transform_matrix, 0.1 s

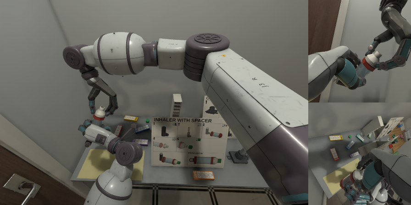R 559 237 335, -44 32 -84, 27 -85 -46, 40, tips 21 28 153, 34 87 155, 9 88 154. L 523 270 271, 75 47 -47, 16 -81 -56, 40, tips 24 -25 153, 33 -86 154, 9 -85 155. Base. Camera 136 -5 738, 76 -3 -65, -5 -100 0
right matrix: 0.860 0.266 -0.435 0.559 0.423 -0.849 0.318 0.237 -0.285 -0.458 -0.842 0.335; gripper: 0.040; thumb: 0.021 0.028 0.153; index: 0.034 0.087 0.155; middle: 0.009 0.088 0.154
left matrix: 0.643 0.159 0.750 0.523 -0.348 -0.811 0.470 0.270 0.683 -0.563 -0.466 0.271; gripper: 0.040; thumb: 0.024 -0.025 0.153; index: 0.033 -0.086 0.154; middle: 0.009 -0.085 0.155
base: 0.000 0.000 0.000

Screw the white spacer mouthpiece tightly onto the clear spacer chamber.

right matrix: 0.853 0.280 -0.441 0.559 0.440 -0.840 0.318 0.239 -0.281 -0.465 -0.840 0.335; gripper: 0.025; thumb: 0.024 0.049 0.148; index: 0.033 0.075 0.152; middle: 0.009 0.078 0.151
left matrix: 0.645 0.158 0.748 0.523 -0.347 -0.811 0.471 0.270 0.681 -0.563 -0.468 0.271; gripper: 0.025; thumb: 0.027 -0.064 0.141; index: 0.031 -0.066 0.149; middle: 0.008 -0.066 0.147
